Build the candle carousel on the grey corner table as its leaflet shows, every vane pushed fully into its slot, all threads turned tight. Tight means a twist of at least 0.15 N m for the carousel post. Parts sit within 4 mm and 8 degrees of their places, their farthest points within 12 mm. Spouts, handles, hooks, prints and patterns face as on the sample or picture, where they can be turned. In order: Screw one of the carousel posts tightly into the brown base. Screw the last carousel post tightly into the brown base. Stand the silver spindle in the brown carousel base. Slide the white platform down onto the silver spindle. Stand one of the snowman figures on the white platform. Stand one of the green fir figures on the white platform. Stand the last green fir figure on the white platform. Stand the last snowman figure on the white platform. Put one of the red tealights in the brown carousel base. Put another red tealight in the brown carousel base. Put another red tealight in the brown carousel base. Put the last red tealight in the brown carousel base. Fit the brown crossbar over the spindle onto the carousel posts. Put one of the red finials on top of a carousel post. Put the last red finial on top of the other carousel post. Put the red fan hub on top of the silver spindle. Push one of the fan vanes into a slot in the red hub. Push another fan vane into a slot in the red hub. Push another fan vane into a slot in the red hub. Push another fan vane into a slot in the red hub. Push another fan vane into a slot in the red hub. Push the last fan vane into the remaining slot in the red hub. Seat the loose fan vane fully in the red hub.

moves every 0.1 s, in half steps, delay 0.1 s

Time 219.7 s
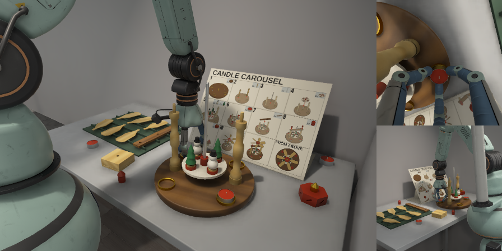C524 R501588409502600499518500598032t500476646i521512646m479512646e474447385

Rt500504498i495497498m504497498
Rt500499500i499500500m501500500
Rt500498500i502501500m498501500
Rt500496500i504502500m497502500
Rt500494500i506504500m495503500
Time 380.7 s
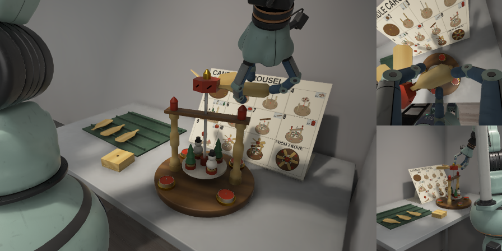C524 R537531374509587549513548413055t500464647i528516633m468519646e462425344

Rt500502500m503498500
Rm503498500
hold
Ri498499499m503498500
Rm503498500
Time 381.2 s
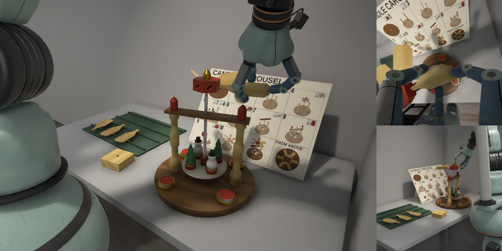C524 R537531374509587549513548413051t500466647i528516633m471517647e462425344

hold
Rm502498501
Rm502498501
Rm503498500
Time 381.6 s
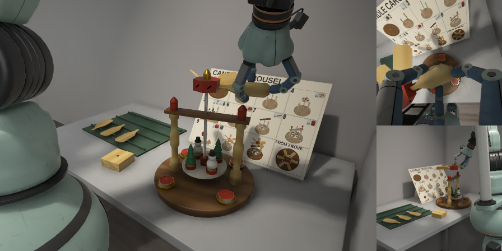C524 R537531374509587549513548413050t500466647i528516633m472516648e462425344

Rm505497499
Rt500503500
Rt500506500
Rt500506499m501498499
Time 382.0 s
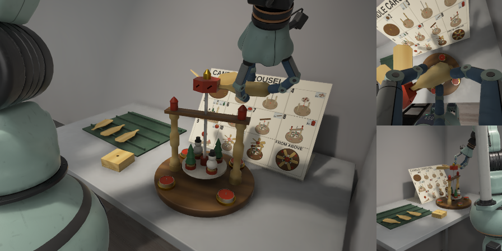C524 R537531374509587549513548413047t500466647i526515632m474516647e462425344

Rt500508498m500497499
Rm498496499
hold
hold
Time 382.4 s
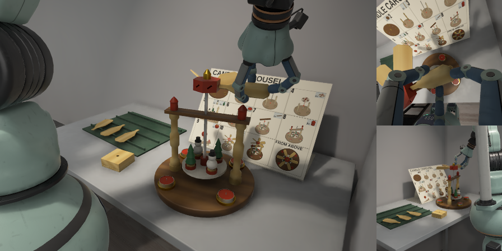C524 R537531374509587549513548413047t500470646i526515632m470517648e462425344

hold
hold
hold
Rt500495501i498499501m506498499
Rt500493501i501501502
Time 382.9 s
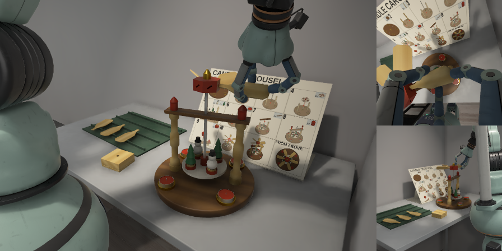C524 R537531374509587549513548413047t500470646i526515633m470517648e462425344

Rt500493501
Ri503501502m506497499
Rt500501499i502501501m504497498
Rt500505499i502501502
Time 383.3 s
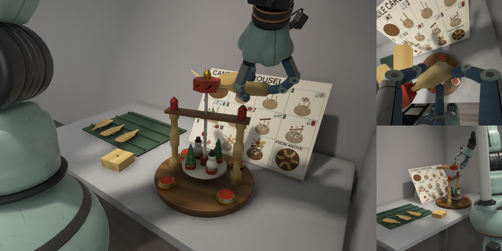C524 R537531374509587549513548413049t500463647i528516635m476515646e462425344

Rt500508498m500498499
Rt500508498i502501501m497498500
Rt500508498i502501501m496497500
Rt500507499m497497501
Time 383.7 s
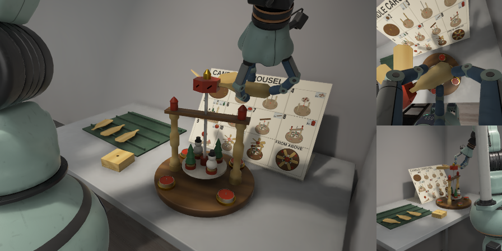C524 R537531374509587549513548413050t500468646i530517636m472516647e462425344

Ri501501501m500496500
Rt500503500i501501501m502496500
hold
hold
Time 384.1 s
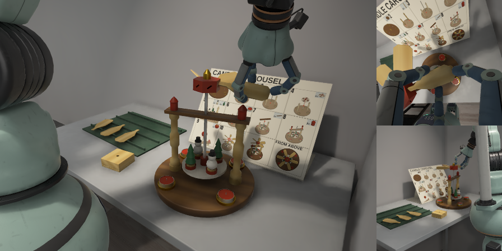C524 R537531374509587549513548413051t500470646i531518637m469517648e462425344

Rt500497500i498499501m506498498
Rt500495500i501501501
Rt500494500m507499498
Ri503501501m506498499
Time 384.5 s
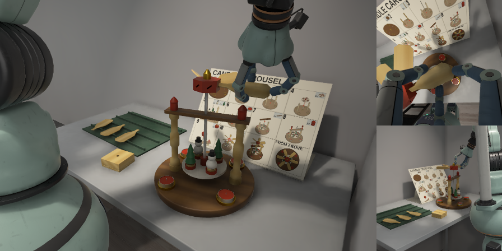C524 R537531374509587549513548413052t500465647i531518638m474516646e462425344

Rt500501500
Rt500505500i502501501m501497500
Ri501501501m498497501
Rt500505500i501501501m496497501
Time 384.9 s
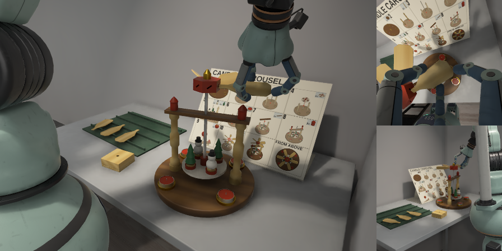C524 R537531374509587549513548413053t500465647i533519639m475516647e462425344

Rt500506499m496497500
Rt500507498i501501501
Rt500507498m501497499
Ri501501501m503496499
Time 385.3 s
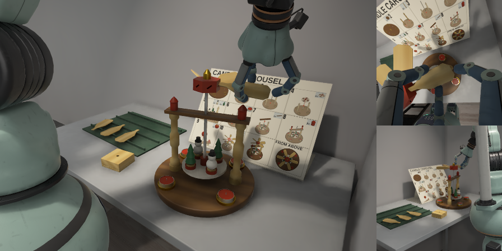C524 R537531374509587549513548413054t500470646i535520641m470517648e462425344

hold
hold
Rt500497500i498499501m506498498
Rt500495501m506498499
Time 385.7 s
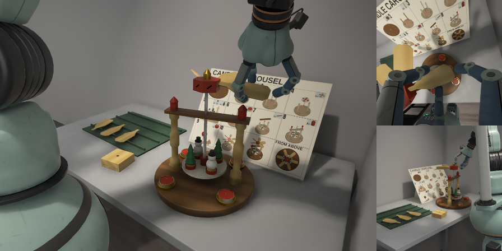C524 R537531374509587549513548413054t500469646i535521641m470517647e462425344

Rt500494501m506499499
Ri498498501m505498499
Rt500501500m504497499
Rt500505499i498499501m502496499
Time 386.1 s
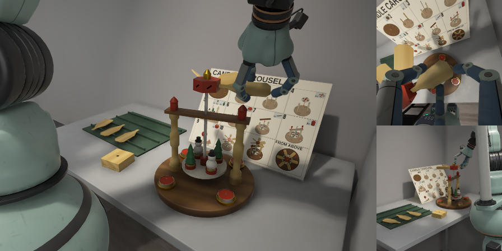C524 R537531374509587549513548413053t500464647i533519642m476516646e462425344

Rt500508499i498499501m500495499
Rt500509498i498499501m498496499
Rt500509497i498499501m498496499
Rt500509497i498499501
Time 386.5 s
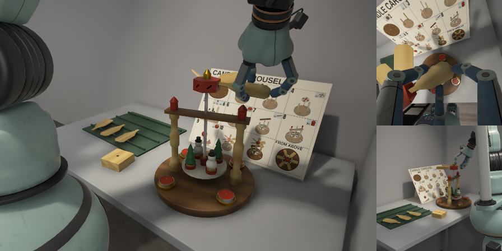C524 R537531374509587549513548413051t500468647i531518644m472516647e462425344

Ri498499501
Rt500505499i498499501m503496499
Rt500496501i502501501m504499500
Rt500494502
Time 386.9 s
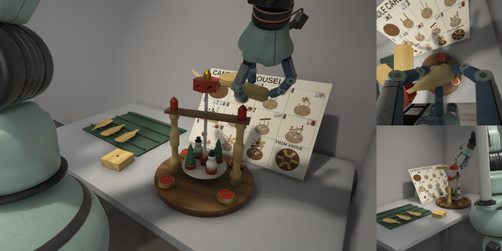C524 R537531374509587549513548413050t500470646i530517645m470517647e462425344

Rt500493502i503502501m505499500
Ri503501501m505499499
Rt500500499i502501501m504498499
Rt500503499i502501501m501499500
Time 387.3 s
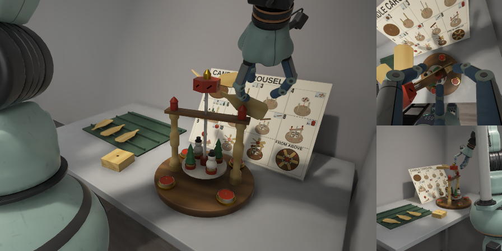C524 R537531374509587549513548413053t500464648i533519646m475516646e462425344

Rt500504499m499499500
hold
Rm498500500
Rm499500500
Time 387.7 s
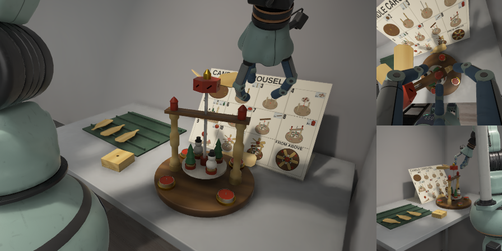C524 R537531374509587549513548413052t500467647i534519647m475515646e462425344

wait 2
Rt500503501i498499501m502499501
hold
Rt500503501
Rt500503501i498499501m502499501
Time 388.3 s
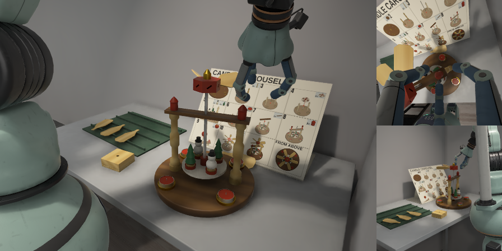C524 R537531374509587549513548413047t500471648i532518648m476514648e462425344

Rt500503501i498499501m502499501
Rt500503501i498499501
Rt500503501i498499501m502499501
Rt500504501i498499501m502499501
Rt500505500i498499501
Rt500506499i498499501m503498500
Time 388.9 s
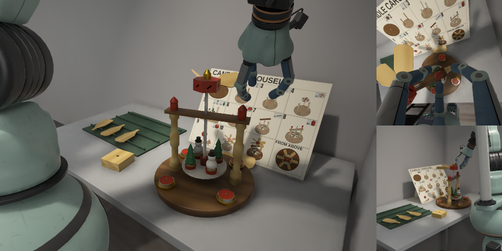C524 R537531374509587549513548413039t500476650i530517649m478513649e462425344

Rt500507499i498499501m503498500
Rt500507498i497498500m504498499
R500500502500502500500t500508498i487492498m510494498
R501508518497510508500i486492498
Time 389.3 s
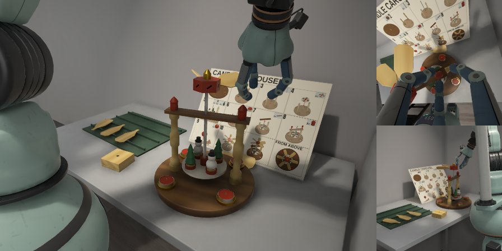C524 R537531374509587549512548413027t500485648i525514650m483510648e462425344

R503520536495522518500i487492497m507496498
R508540553492536529500i490495498
R515558563487548537500
R524572556485554539500
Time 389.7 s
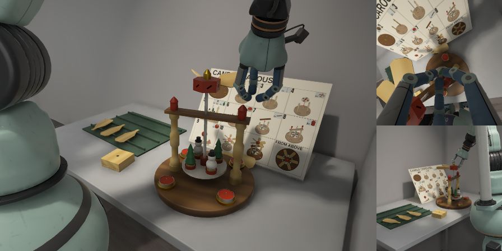C524 R538539385502591541480541411009t500488647i511507647m490506647e471429349

R527584542483556539500
R530592532481558537500
R530594528479558535500
R526594526478556530500
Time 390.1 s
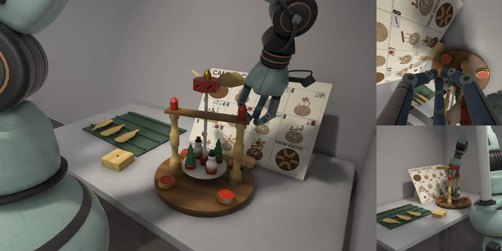C524 R544559392490595530436517425008t500488647i510506647m490506647e489441358

R522598528478552526500
R516594527487532515500
R508588527
R496570522
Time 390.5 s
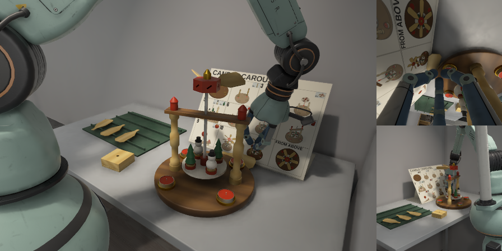C524 R548580398483596522419500442008t500488647i510506647m490506647e502457365

R491544517
R493522508
hold
hold
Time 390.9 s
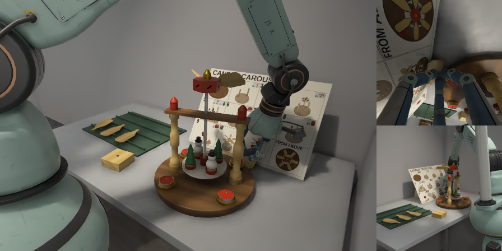C524 R547586400484596523419500442008t500488647i510506647m490506647e503461368

hold
R509508509
R517516515
R513518515
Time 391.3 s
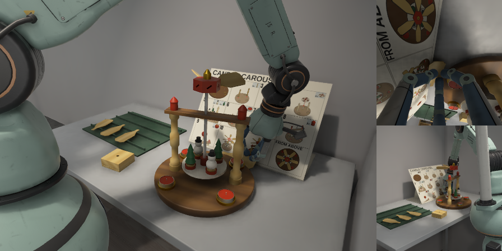C524 R549587402484596523419500442008t500488647i510506647m490506647e505463368

R507514511
R501512508
R500510506
R498506502
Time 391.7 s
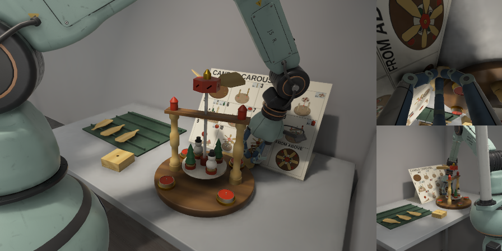C524 R549590404484596523419500442007t500489646i510506647m490506647e506465370

Rt500499500
Rt500498500
Rt500497501
Rt500496502
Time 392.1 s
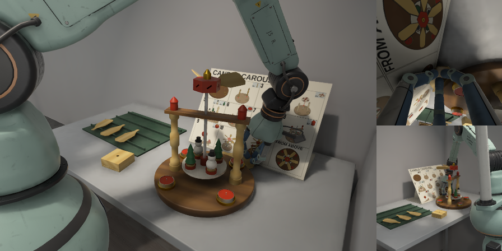C524 R549590404484596523419501442008t500488646i510506647m490506647e506465370

R502502500
R510502495t500499501
R517500487t500501500
R521500484t500502499
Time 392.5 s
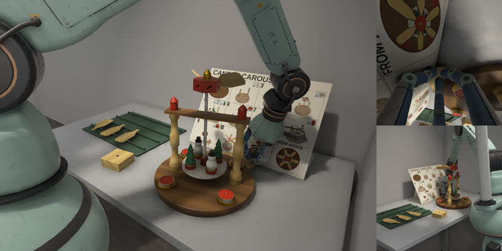C524 R551590403484596523419500442009t500486648i510506647m490506647e507466369

R523500482t500502499
R525502482
R526502480
R523502482
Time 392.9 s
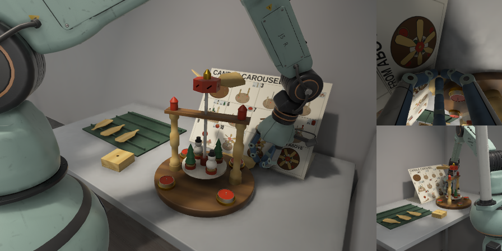C524 R557591399484596523419500442008t500488647i510506647m490506647e509468366

R519506481
R517510481
R517510483
R517510481
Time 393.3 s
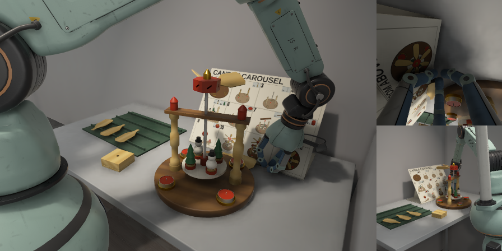C524 R561592395484596523419500442008t500488647i510506647m490506647e512471364

R516512481
R516510479
R516506475
R514502469
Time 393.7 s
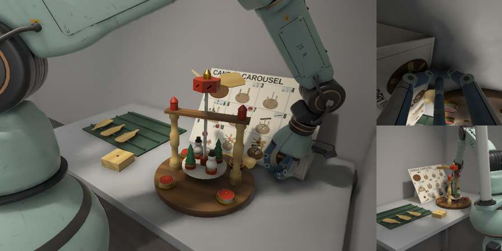C524 R564594390484596523419500442008t500488647i510506647m490506647e514474362

R515500465i501500500
R515500463
R515500463
R515500463
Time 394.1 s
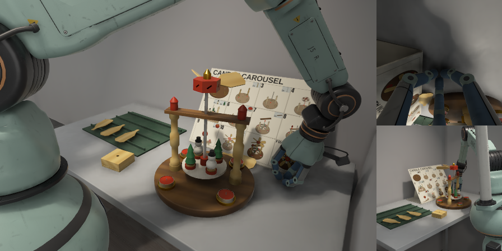C524 R567594382484596523419501442008t500488647i510506647m490506647e516474357

R515500463
R515500465
R512500469
R508500481
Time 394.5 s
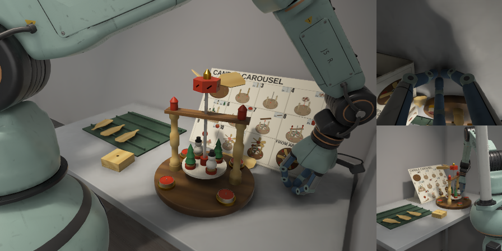C524 R570594374484596523419501442008t500488647i510506647m490506647e518475353

hold
hold
hold
R494482506
R487466515502500500500
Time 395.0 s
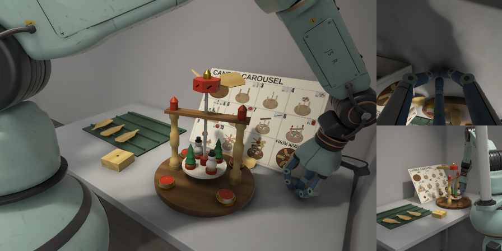C524 R571594374484596523419500442008t500488647i510506647m490506647e517474353

R469468536506500500500
R454484555510500501500
R447498564512500501500
R447504564512502501500
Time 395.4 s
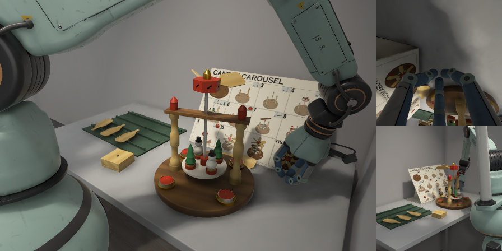C524 R563589383484595528419504442008t500488647i510506647m490506647e512468357

R447508564510502501500
R447508562508500501500
R452506554
R463502543
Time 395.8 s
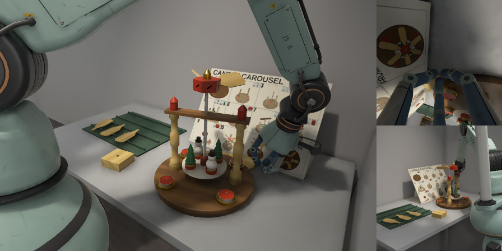C524 R551590397484593534418507443008t500488647i510506647m490506647e508465364

R478504526
R489510513
R494512506
R496512506
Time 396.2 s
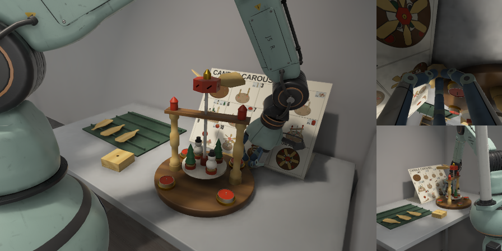C524 R547592402484593534418507443008t500488647i510506647m490506647e507465366

R498506504
hold
Rt500498501
Rt500497502
Rt500495502
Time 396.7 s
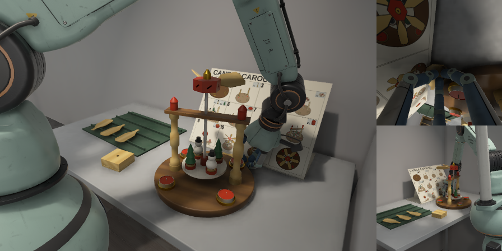C524 R547592403484593534418507443007t500489646i510506647m490506647e507465366

R500502500
R508502495t500494502
R517502489t500494502
R523504484
R525504482
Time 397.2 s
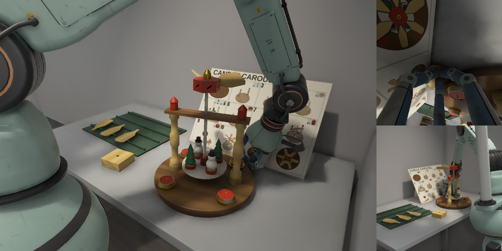C524 R549592401484593534418507443008t500487647i510506647m490506647e509466365

R525504482t500497502
R525500482t500502500
R524500480t500504499
R522502480
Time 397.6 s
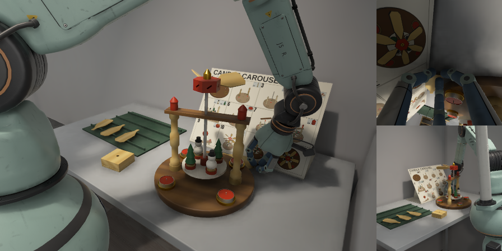C524 R554593397484593534418507443010t500485648i510506647m490506647e511468362

R517504481t500502499
R517504481
R517504481
R516504481
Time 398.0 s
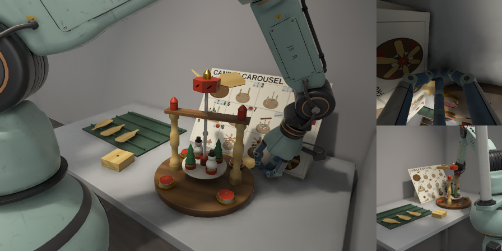C524 R558594393484593534418507443008t500488647i510506647m490506647e513471360

R516502475
R516502469
R515500467
R515500465
